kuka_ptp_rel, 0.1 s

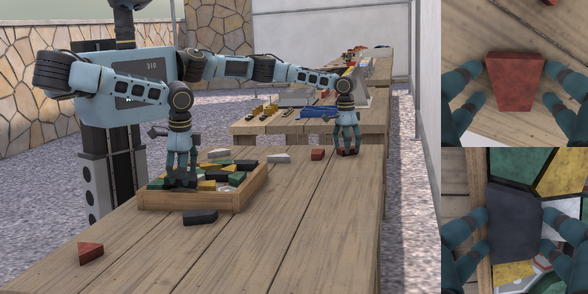R joints 103 33 -112 106 -71 72 121, 400 -79 91, -19 9 -98, -55 82 18, 48, tips 19 -31 131, 19 33 131, -19 33 131, -19 -33 131. L joints 57 78 -69 58 91 -77 -50, 411 635 26, -1 -1 -100, -89 47 0, 59, tips 19 37 131, 19 -39 131, -19 -38 131, -19 38 131. Torso joints 683. Base. Camera 1558 -927 464, -74 63 -21, 66 75 -7

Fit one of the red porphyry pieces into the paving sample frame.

R: PTP_REL {A1 -0.21, A2 -0.11, A3 -0.09, A4 -0.14, A5 -0.16, A6 -0.16, A7 -0.02}
R: GRIP(32.7)
R: SET_index({index_x 0.0, index_y 1.0, index_z 0.1})
L: PTP_REL {A1 0.01, A2 -0.05, A3 0.00, A4 -0.09, A5 -0.01, A6 -0.01, A7 -0.04}
L: GRIP(50.4)
L: SET_thumb({thumb_x 0.0, thumb_y -1.4, thumb_z 0.0})
L: SET_index({index_x 0.0, index_y 1.7, index_z 0.0})
L: SET_middle({middle_x 0.0, middle_y 1.5, middle_z 0.0})
L: SET_ring({ring_x 0.0, ring_y -1.7, ring_z 0.0})
